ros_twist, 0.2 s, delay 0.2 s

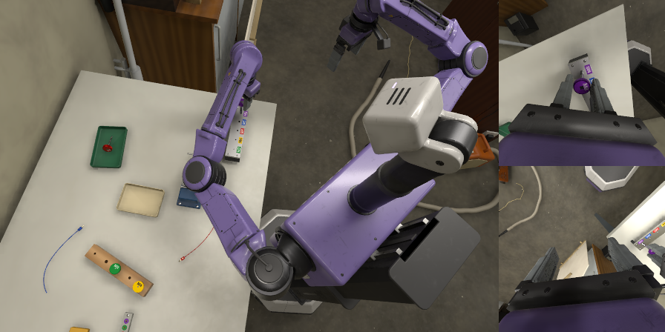R 366 -337 269, 0 0 -100, 0 100 0, 94. L 516 -74 105, 0 0 -100, -99 -14 0, 34. Base. Camera 110 334 949, 24 -30 -92, -66 -74 7

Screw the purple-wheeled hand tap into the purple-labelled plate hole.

right_twist: {linear: {x: 0.000, y: 0.000, z: 0.000}, angular: {x: 0.00, y: 0.00, z: 0.00}}
right_gripper: {position: 0.094}
left_twist: {linear: {x: 0.002, y: 0.000, z: -0.001}, angular: {x: 0.01, y: 0.00, z: 0.58}}
left_gripper: {position: 0.040}
cmd_vel: {linear: {x: 0.000, y: 0.000}, angular: {z: 0.00}}
